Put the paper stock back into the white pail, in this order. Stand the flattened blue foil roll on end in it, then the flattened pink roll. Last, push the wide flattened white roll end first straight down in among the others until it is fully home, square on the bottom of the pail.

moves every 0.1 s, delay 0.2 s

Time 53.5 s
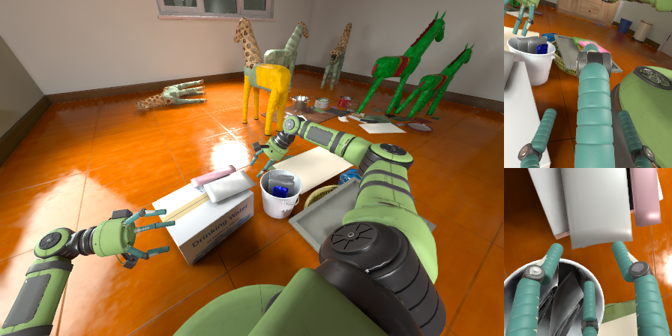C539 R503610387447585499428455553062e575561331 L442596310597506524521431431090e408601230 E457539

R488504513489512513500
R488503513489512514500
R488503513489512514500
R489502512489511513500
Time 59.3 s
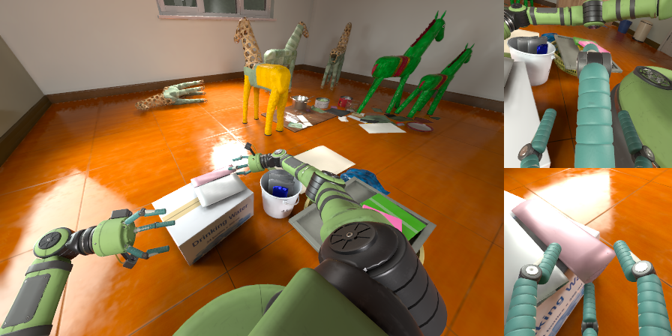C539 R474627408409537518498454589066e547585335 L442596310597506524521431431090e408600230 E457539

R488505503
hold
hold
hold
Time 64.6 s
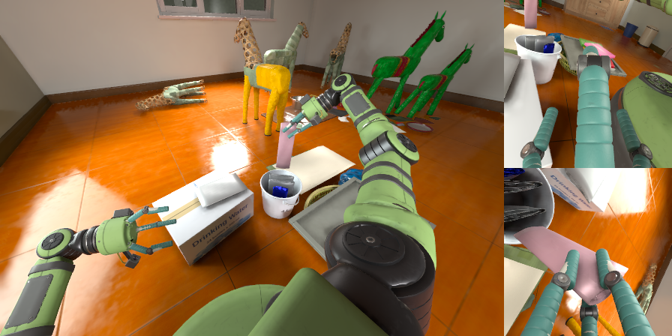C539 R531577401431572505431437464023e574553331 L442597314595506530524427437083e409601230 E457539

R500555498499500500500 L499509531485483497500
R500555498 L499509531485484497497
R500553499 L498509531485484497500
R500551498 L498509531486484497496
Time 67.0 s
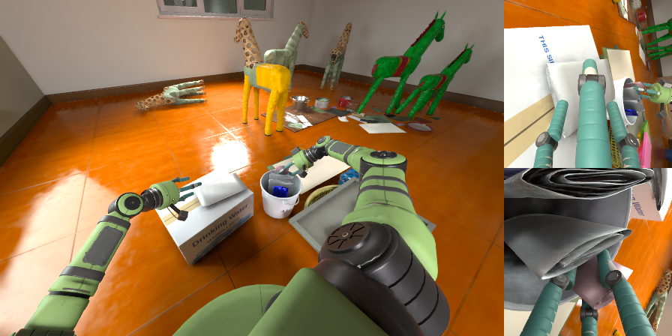C539 R531628399431572506431437463025e575564329 L438612364543544578521410539057e417589249 E457539

R501497500 L500511500
R503492500 L501522500
R506483500 L501526499
R508475500 L501520499
R508467499 L499511499
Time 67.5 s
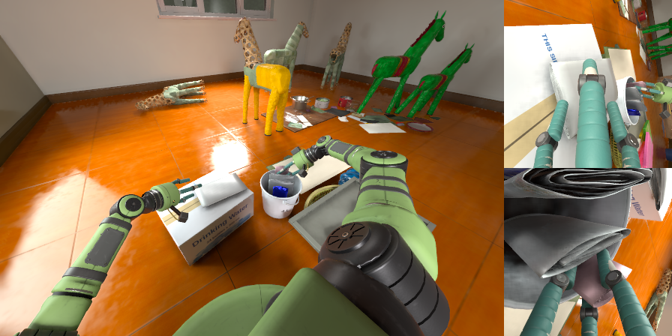C539 R531627399431572506431437463025e576564329 L438616364544544578521410539057e418590249 E457539

R506463499498501500507 L500505500
R500466499495504500500 L503501502
R492473499491506501514 L508500505
R483485498487508501500 L513500509
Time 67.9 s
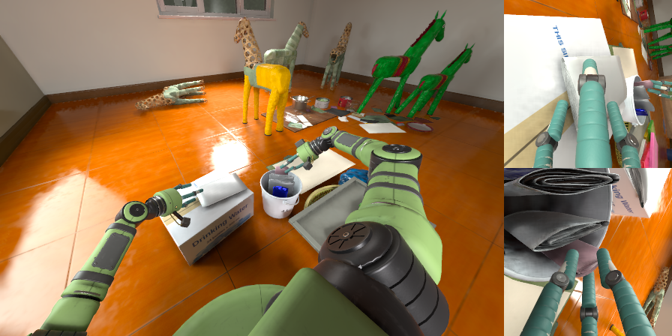C539 R534616399431572506431437464025e579558327 L439621364544544579521410538057e420592249 E457539

R478493498485510502508 L517500512
R475499497483512501500 L516500511
R475500497483512501508 L514500509
R474500498483512501500 L509500506
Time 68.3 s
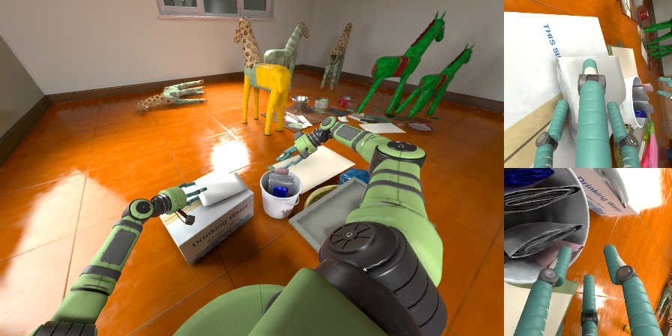C539 R529609398431572503429432480047e578558328 L443621367544544578521410538057e423591252 E457539

R475500498483512502508 L503498502
R474501498483512502500 L498490499
R475501497483512502505 L493480494
R474504497483512501500 L488468486e471498485
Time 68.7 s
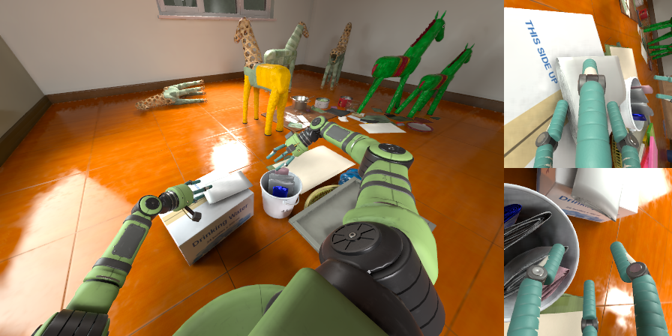C539 R519609397430571498429430507064e575561331 L447621369544544578521410539057e426589255 E457539

R475507497483512501504 L484463477e462497478
R474510498483512501500 L484464474
R474512498483513501504 L487470477
R474513498483513501500 L492483485
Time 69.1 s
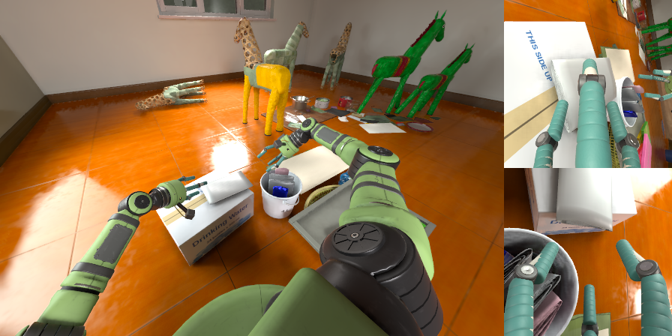C539 R510611396428569494433433533073e570564333 L442611365543544579521410539057e417589250 E457539

R475513498483512502505
R475513498483512502500 L500499499
R475513498483512502503
R476511498484512501500
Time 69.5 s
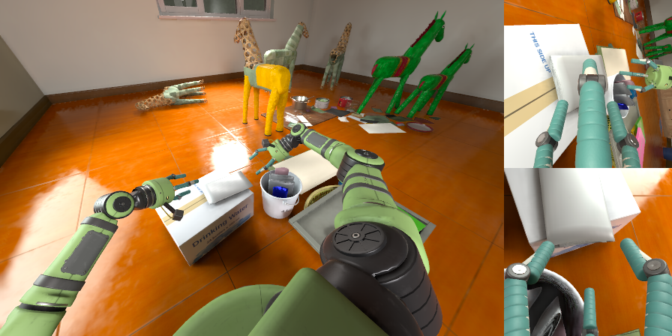C539 R500615395426566490442442557082e565568335 L439604358543544579521410539057e410588244 E457539

R478511498486510501500
R483508498489508501500
R488506499492505501500
R495503500496503500500
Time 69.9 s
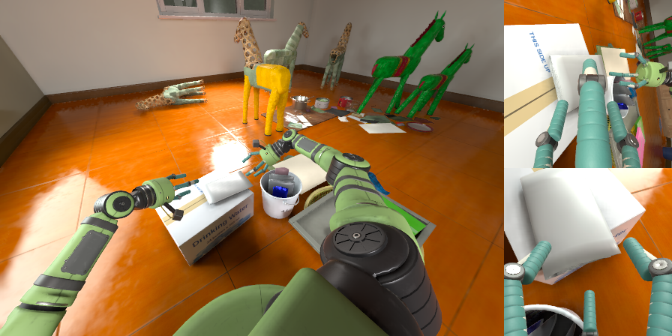C539 R491620394423562488452455576085e559572337 L439604358544544578521410539057e410588244 E457539

hold
hold
hold
R497503500
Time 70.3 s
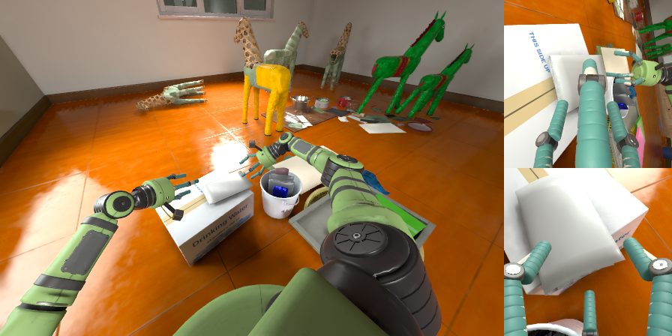C539 R488621394422561487456461581085e557573337 L439604358544544578521410539057e410588244 E457539

R493506499
R487511498
R484513497
R483514497
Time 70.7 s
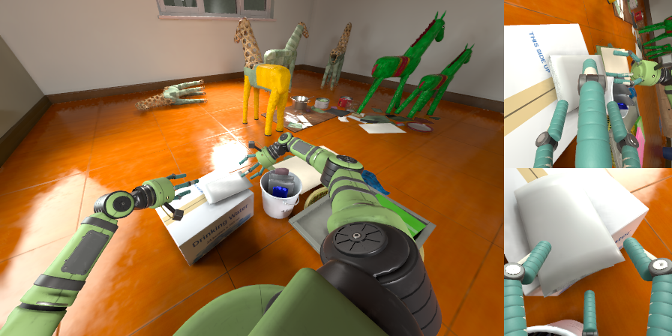C539 R487622394422561488456461581085e556573337 L439604358544544578521410539057e410588244 E457539

R484512498e490504502
R487510498e491503503
R490507499
hold
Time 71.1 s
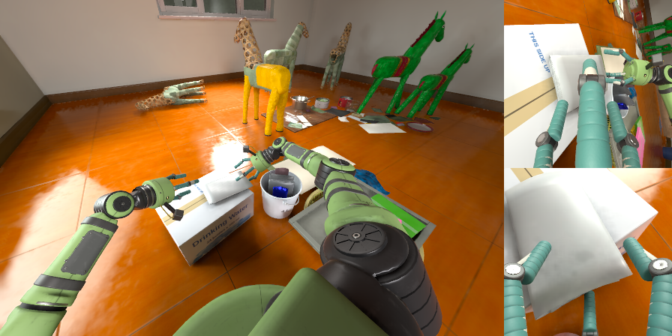C539 R481627393422561487456461581085e552576337 L439604358544544578521410539057e410588244 E457539

R497502500500500500481
R500500500
R501500500
hold
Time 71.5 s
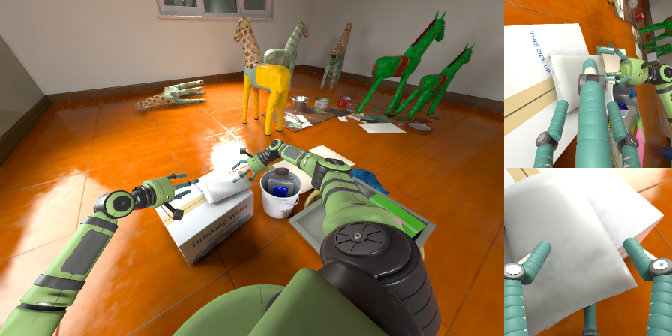C539 R479629393422561488456461581085e551576338 L439603358544544578521410539057e410588244 E457539

R501502500500500500497
hold
hold
hold
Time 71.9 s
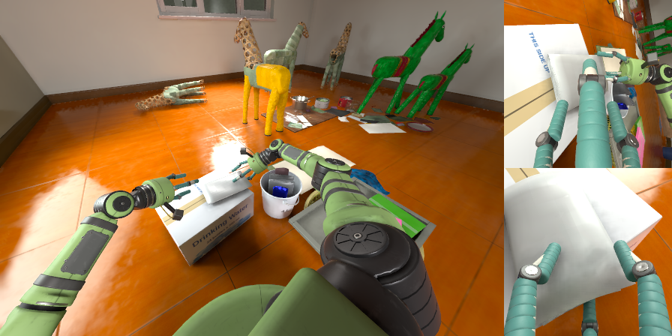C539 R479628393421561488457460581066e551576338 L439603358544544578521410538057e410588245 E457539

hold
R500498499500500499496
R499492499500500499490
R497483499500500499490
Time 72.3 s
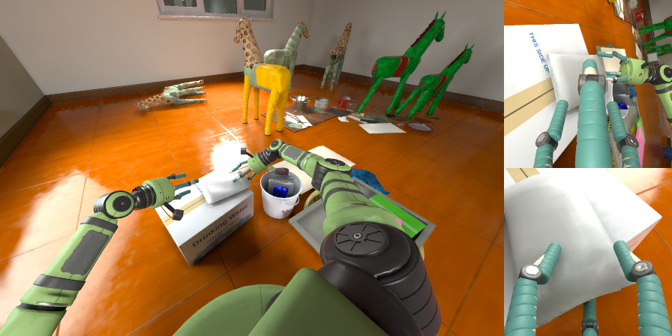C539 R479628393421560488457460581064e551577338 L439603358544544578521410538057e410588245 E457539

R495476499499500499485
R494468500
R494464499500500499490
R494463499500500500490
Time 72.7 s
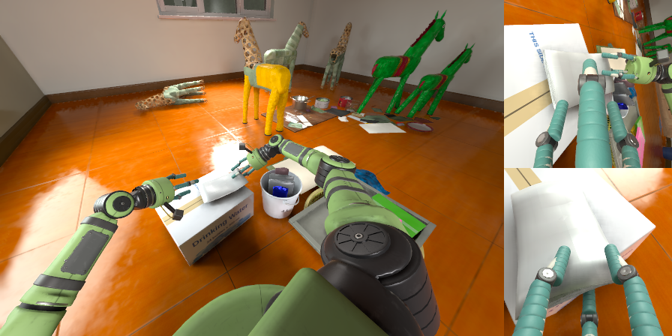C539 R478621393422561488457461581043e553574338 L439603358544544578521410539057e410588244 E457539

R494461499500500500490
R494460498501499500500
R496457498502498499500
R503459498505495498500
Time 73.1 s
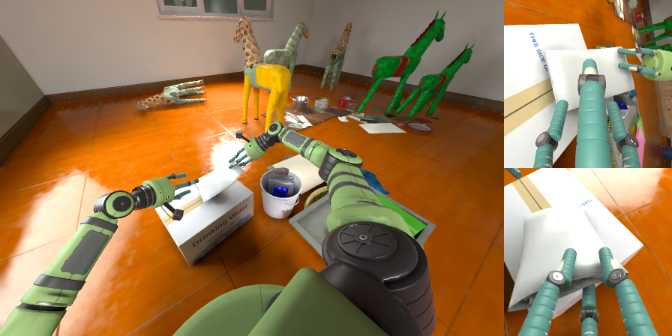C539 R475608392422561488457461581030e555569339 L439603358544544578521410539057e410588244 E457539

R511463497508491496500e504480502
R520469496511488495508
R525473495513486494500
R528477495514485494500
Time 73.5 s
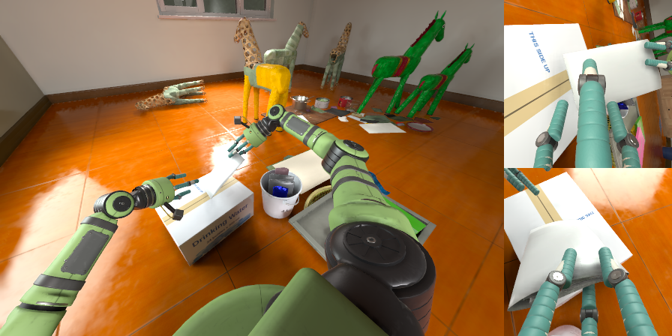C539 R477593391425565487449456574030e556563339 L439603358544544578521410539057e410588244 E457539

R528478496514485494500
R528478496514485494500
R528477496514485494500
R528477496514485494500
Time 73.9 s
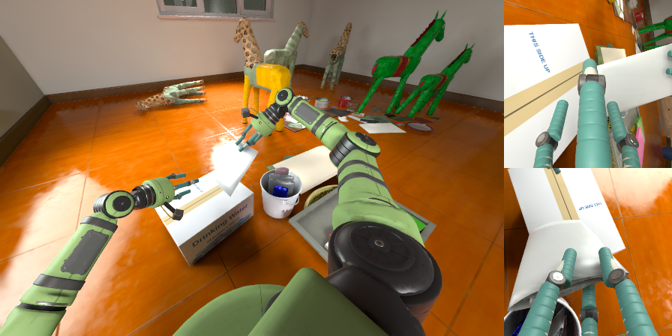C539 R487584390433573486433449555030e560557339 L439603358544544578521410539057e410588244 E457539

R528477496514485494500
R528478495514485493500
R528478496514485493500
R528479496514485493500
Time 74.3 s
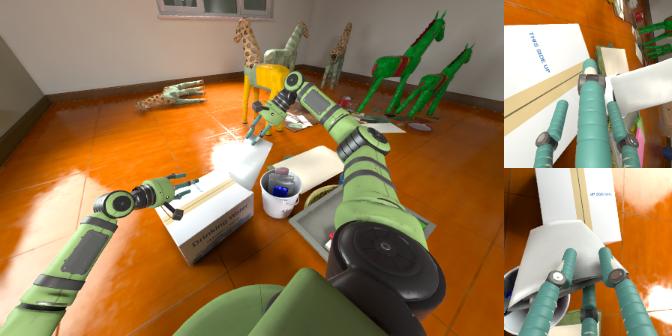C539 R498575388441580488421447531030e563553338 L439603358544544578521410538057e410588244 E457539

R528481496514485494500
R528488496514485494500
R528495496514485494500
R527502496514485494500
